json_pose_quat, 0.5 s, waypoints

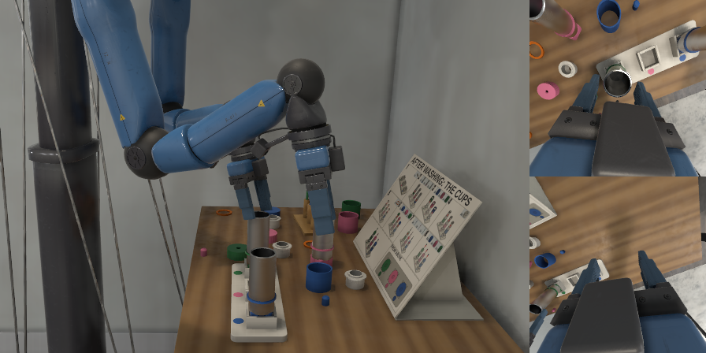R 522 -329 287, 24 -7 -97, 2 -100 7, 71. L 348 14 174, 28 -10 -96, -36 -93 -1, 65. Base. Camera 558 -1164 586, -16 95 -27, 98 17 3
{"right": {"position": [0.522, -0.329, 0.287], "rotation": [0.036, 0.992, 0.014, 0.120], "gripper": 0.071}, "left": {"position": [0.348, 0.014, 0.174], "rotation": [0.023, 0.972, -0.180, 0.148], "gripper": 0.065}, "base": [0.000, 0.000, 0.000]}

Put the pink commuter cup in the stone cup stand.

{"right": {"position": [0.510, -0.208, 0.267], "rotation": [0.014, 0.989, 0.083, 0.119], "gripper": 0.069}, "left": {"position": [0.354, 0.097, 0.196], "rotation": [0.014, 0.980, -0.182, 0.082]}}
